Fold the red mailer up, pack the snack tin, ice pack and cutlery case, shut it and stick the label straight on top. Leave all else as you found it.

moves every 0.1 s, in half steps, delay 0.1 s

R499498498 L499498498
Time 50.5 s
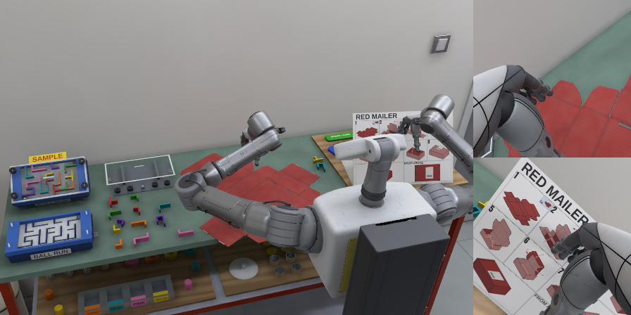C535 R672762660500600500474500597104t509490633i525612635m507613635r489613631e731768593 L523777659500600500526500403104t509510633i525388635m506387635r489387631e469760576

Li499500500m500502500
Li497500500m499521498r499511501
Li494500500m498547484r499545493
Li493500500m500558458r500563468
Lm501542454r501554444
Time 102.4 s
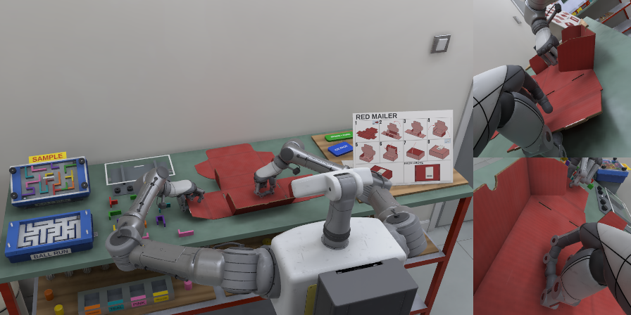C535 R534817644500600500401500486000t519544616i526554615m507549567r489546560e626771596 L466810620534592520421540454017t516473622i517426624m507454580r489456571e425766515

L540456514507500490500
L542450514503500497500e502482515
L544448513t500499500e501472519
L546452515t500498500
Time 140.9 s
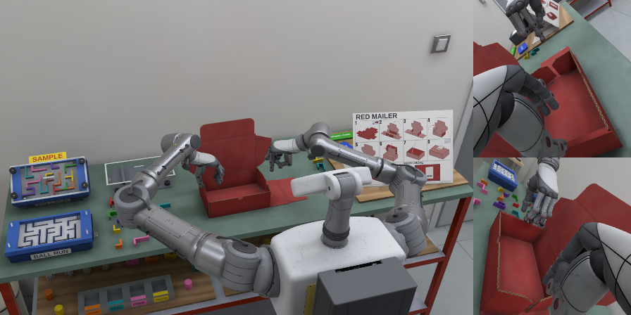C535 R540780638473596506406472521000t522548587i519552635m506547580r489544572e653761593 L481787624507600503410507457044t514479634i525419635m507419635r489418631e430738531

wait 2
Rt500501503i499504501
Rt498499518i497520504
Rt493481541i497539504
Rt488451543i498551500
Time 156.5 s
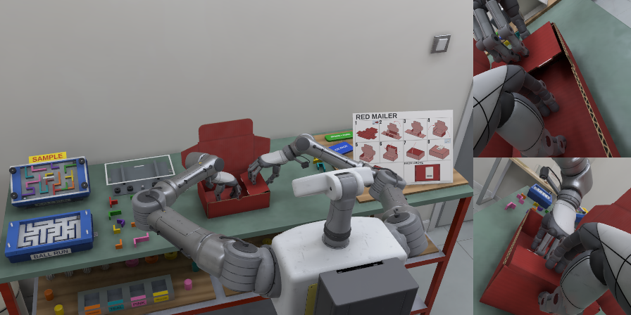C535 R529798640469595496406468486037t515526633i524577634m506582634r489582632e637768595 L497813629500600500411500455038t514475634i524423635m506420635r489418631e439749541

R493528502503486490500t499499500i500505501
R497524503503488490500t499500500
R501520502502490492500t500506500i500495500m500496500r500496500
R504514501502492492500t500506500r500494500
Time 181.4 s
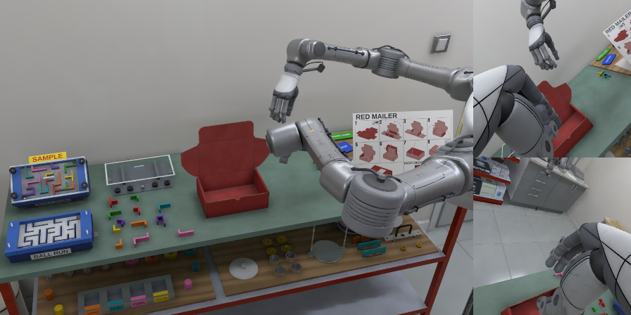C535 R548718631497600494451493413045t514520634i525581635m507581635r488582631e643686675 L539709552500597526500526403000t522453587i519448634m507453580r489457571e573653435

B497471523
B497478517
B498485512
B499492506
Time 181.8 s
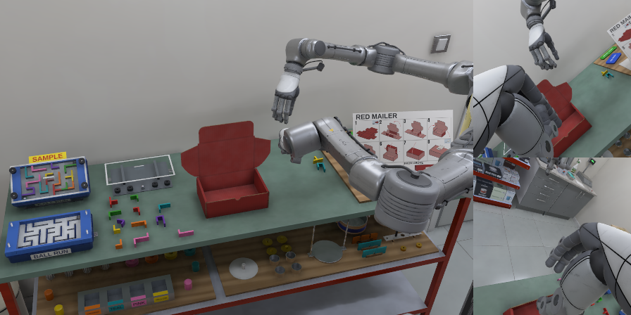C535 R549718632497600494457493410045t514520634i525581635m507581635r488582631e641686682 L546709552498597526507526404000t522453587i519448634m507453580r489457571e588653438

hold
hold
hold
Rt499494501i500509500m500503500
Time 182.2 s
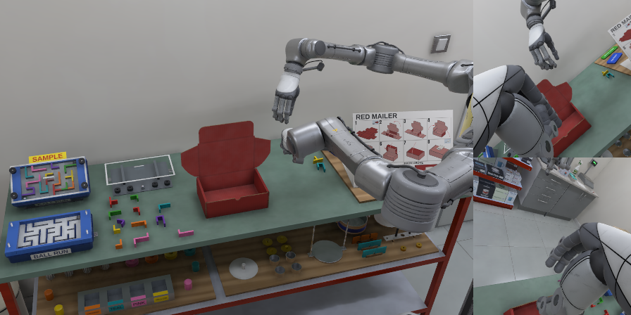C535 R549718632497600494458493410045t514520634i525581635m507581635r488582631e641686683 L547709551498597526508526404000t522453587i519448634m507453580r489457571e590653438

Rt496476501i501528496m500516499r500510500
Rt494459494i500546487m500535493r500525497
Rt494453484i500548479m500549483r501545488
Rt496464480m500543479r500548480
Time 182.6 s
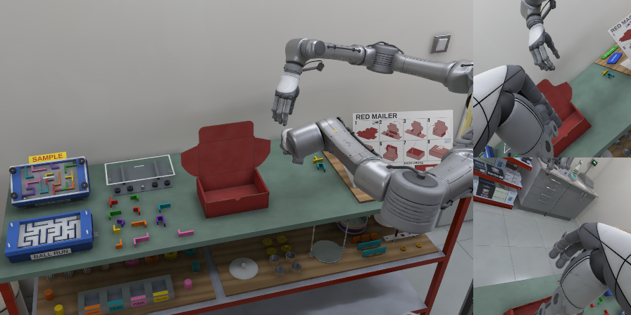C535 R549718631497600494458493410089t510497635i525608631m507598634r488592631e641686683 L547709551498597526508526404000t522453587i519448634m507453580r489457571e590653438

Rt498479485i500517487r500533483
Ri500506495m500512491
Rt498480489r500507494
hold
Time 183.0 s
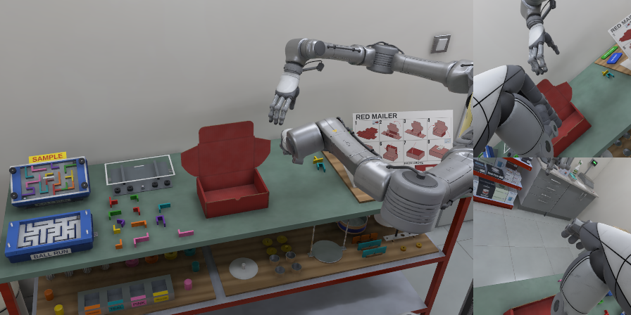C535 R549718631497600494458493410104t508482626i525642612m507641613r488639612e641686683 L546709551498597526508526404000t522453587i519448634m507453580r489457571e590653438

hold
Rt500495494
hold
hold
R537504527500516500500t500500499i500498503m499497503r500497503
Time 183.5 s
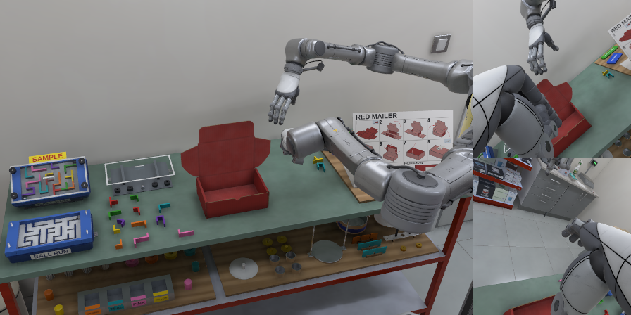C535 R549718631497600494458493410104t506461615i525642612m507643612r488643608e641686683 L547709551498597526508526404000t522453587i519448634m507453580r489457571e590653438

R571512553500532500500t500502501i500499501m499499501r500496503
R586516566499538498500t499509506i500495503m500497502r500497503
R586514566499536498500t500501500i500498502m500498502
R581514562499536498500
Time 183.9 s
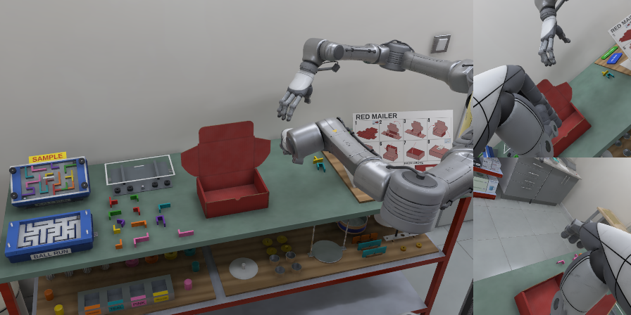C535 R563721642497600495438494421104t506465618i525639614m506641614r488640611e656688694 L547709552498597526508526404000t522453587i519448634m507453580r489457571e590653438

R578516559499536498500t500496497
R578516559499536498500
R578516559499536498500e602486530
R580516560499538498500
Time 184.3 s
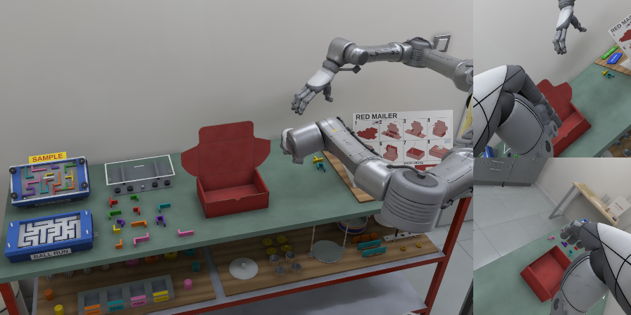C535 R579724656496600495419494442104t506463616i525639616m506639616r488640612e680689704 L546709551498597526508526404000t522453587i519448634m507453580r489457571e590653438

R581514562501538497500
R581514562501536497500
R579516561499536498500
R578516559499536498500
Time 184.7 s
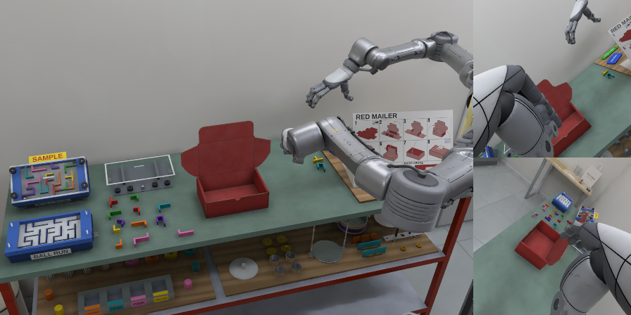C535 R597728669495600497406494467104t506463616i525639616m506639616r488640612e704684708 L547709552498597526508526404000t522453587i519448634m507453580r489457571e590653438

R578516559501536497500
R578516559501536497500
R579516561501536497500
R579514561499536498500
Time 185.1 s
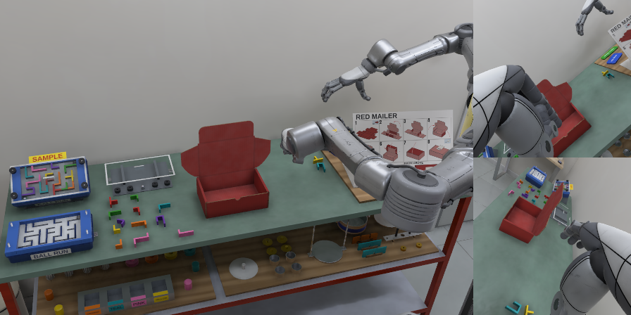C535 R614731683496600498400495495104t506463616i525639616m506639616r488640612e725675707 L547709552498597526508526404000t522453587i519448634m507453580r489457571e590653439

R578514559499536498500
R578516559501538497500
R579516561501538497500
R578516559501536497500
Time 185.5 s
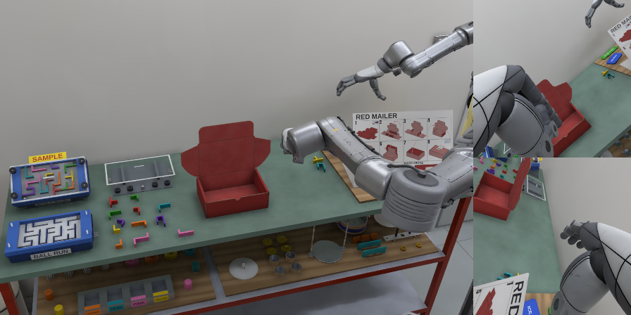C535 R631735697496600499403496523104t506463616i525639616m506639616r488640612e740659701 L547709552498597526508526404000t522453587i519448634m507453580r489457571e590653439

R580514558499536498500
R580514558499538498500
R580516558499538498500
R579514561499538498500
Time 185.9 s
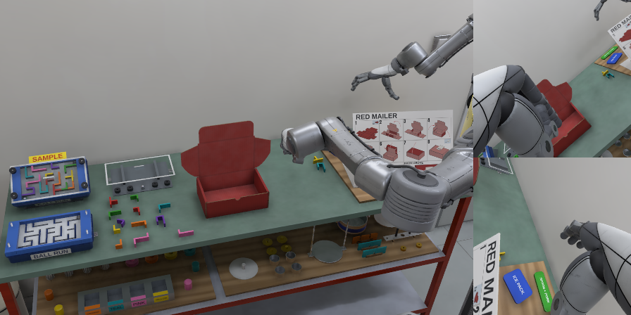C535 R647739710497600499413498550104t506463616i525639616m506639616r488640612e743639693 L547709552498597526508526404000t522453587i519448634m507453580r489457571e590653439

R580514560501538497500
R580514560501538497500
R580516558499536498500
R580520558499536498500
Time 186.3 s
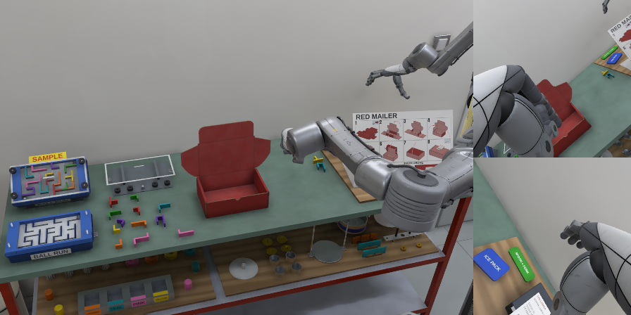C535 R665742724498600500431499572104t506463616i525639616m506639616r488640612e746633688 L547709552498597526508526404000t522453587i519448634m507453580r489457571e590653439

R580526558501536497500
R574540556501534497500
R570554551501532497500
R561570547502528499500
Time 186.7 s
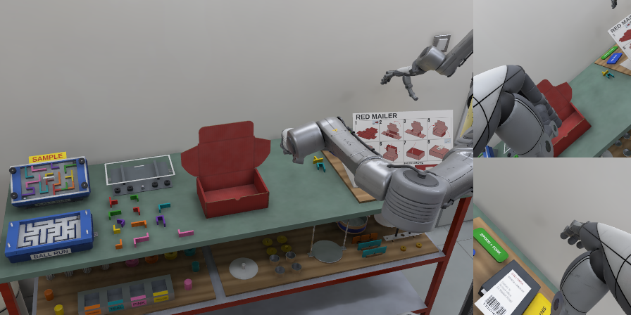C535 R681750737499600499452500588104t506463616i525639616m506639616r488640612e748634688 L547709552498597526508526404000t522453587i519448634m507453580r489457571e590653439

R553582539502522499500
R543590531501516497500
R538594524501514497500
R534596522502512499500
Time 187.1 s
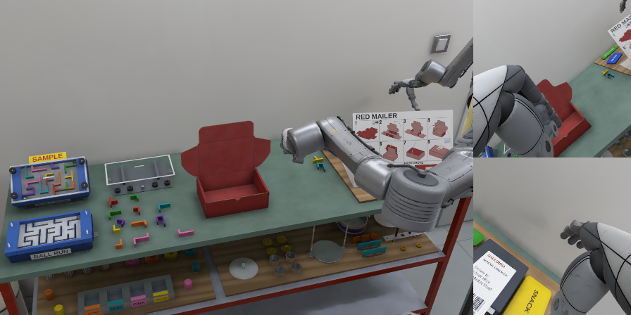C535 R692769745500600500467500594104t506463616i525639616m506639616r488640612e747646694 L547709552498597526508526404000t522453587i519448634m507453580r489457571e590653439

R529590520502512499500
R518554511
R507516501
hold
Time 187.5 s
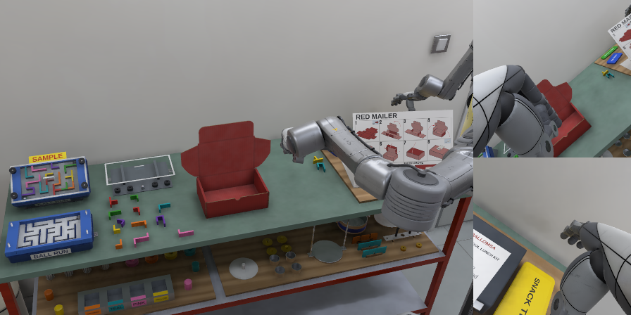C535 R697784750500600500473500596104t506463616i525639616m506639616r488640612e746661699 L547709552498597526508526404000t522453587i519448634m507453580r489457571e590653439

hold
hold
hold
R499498498
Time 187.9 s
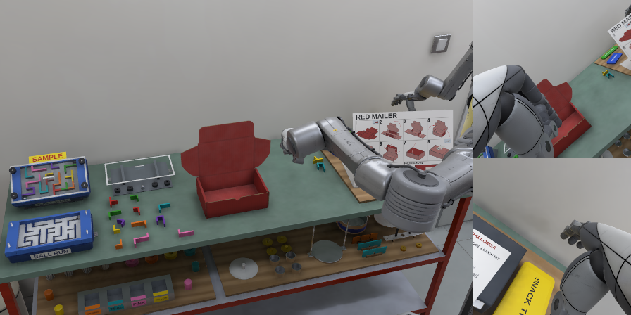C535 R697784749500600500473500596104t506463616i525639616m506639616r488640612e746661699 L547709552498597526508526404000t522453587i519448634m507453580r489457571e590653439

hold
hold
hold
R503536501
R505574502500498500500
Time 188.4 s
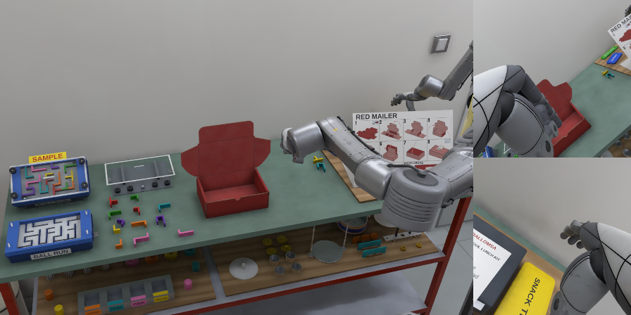C535 R696784749500600500473500596104t506463616i525639616m506639616r488640612e746661699 L547709552498597526508526404000t522453587i519448634m507453580r489457571e590653439

R506582504
R506574504501498502500
R503562501e489560505
R503550497
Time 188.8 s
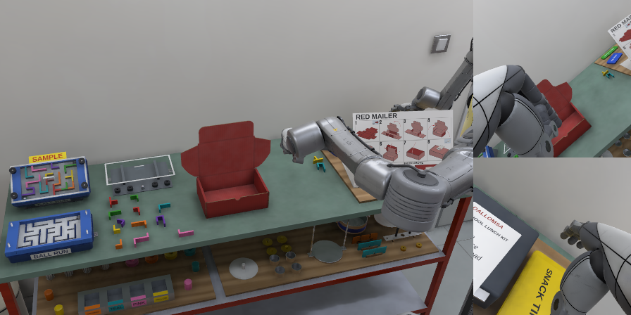C535 R697801750500600500472500596104t506463616i525639616m506639616r488640612e745677701 L547709552498597526508526404000t522453587i519448634m507453580r489457571e590653439

R500540496
R501536497
R502522499
hold
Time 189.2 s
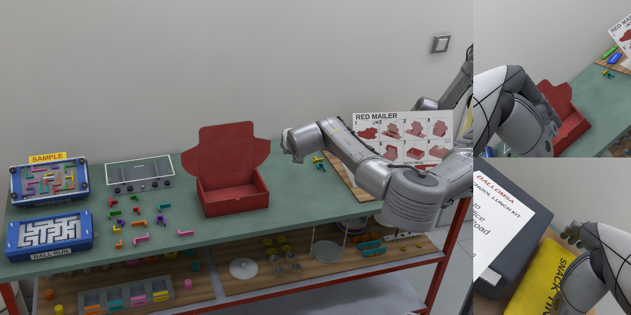C535 R697811750500600500472500596104t506463616i525639616m506639616r488640612e743686701 L547709552498597526508526404000t522453587i519448634m507453580r489457571e590653439

hold
R501498497i500497502m500498502r500498502
Ri500494505m500495505r500494505
Ri500491508m500492508r500491508
Ri500490509m500490509r500490509
